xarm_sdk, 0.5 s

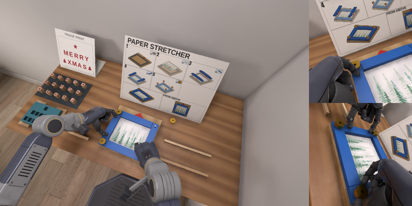R 333 -54 833, 0 1 -100, 70 71 0, 16, tips 17 26 107, 18 68 107, 6 44 69, -10 42 62, -21 41 56. L 412 128 846, -2 -42 -91, -100 3 0, 47, tips 17 -5 123, 15 -90 124, 7 -43 74, -10 -40 66, -21 -39 59. Base. Camera 261 -104 1470, 45 12 -88, 33 -94 4
right.set_servo_cartesian([333.4, -54.3, 833.2, 179.8, -0.3, 135.3])
right.set_gripper_position(137)
right.move_thumb(16.9, 25.8, 106.6)
right.move_index(18.0, 68.2, 107.2)
right.move_middle(6.2, 44.4, 69.3)
right.move_ring(-10.1, 41.9, 62.4)
right.move_little(-21.3, 41.0, 56.0)
left.set_servo_cartesian([412.4, 128.1, 846.0, 179.9, -25.2, -91.7])
left.set_gripper_position(415)
left.move_thumb(17.3, -4.9, 123.4)
left.move_index(15.2, -90.2, 123.6)
left.move_middle(6.6, -43.4, 73.7)
left.move_ring(-10.3, -40.3, 65.7)
left.move_little(-21.4, -39.3, 59.5)
base.move(0.0, 0.0, 0.0)

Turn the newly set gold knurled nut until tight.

right.set_servo_cartesian([333.9, -54.3, 833.2, 179.8, -0.2, 135.2])
right.set_gripper_position(44)
right.move_thumb(5.5, 33.5, 106.3)
right.move_index(28.7, 58.7, 106.9)
right.move_middle(6.3, 44.4, 68.5)
right.move_ring(-10.1, 41.8, 61.9)
right.move_little(-21.3, 41.1, 55.6)
left.set_servo_cartesian([408.6, 126.9, 837.9, 180.0, -25.0, -92.0])
left.set_gripper_position(440)
left.move_thumb(12.3, -1.1, 122.8)
left.move_index(15.3, -89.2, 124.0)
left.move_middle(6.6, -43.4, 73.8)
left.move_ring(-10.4, -40.4, 65.6)
left.move_little(-21.2, -38.5, 59.5)
base.move(0.1, 0.0, 0.0)
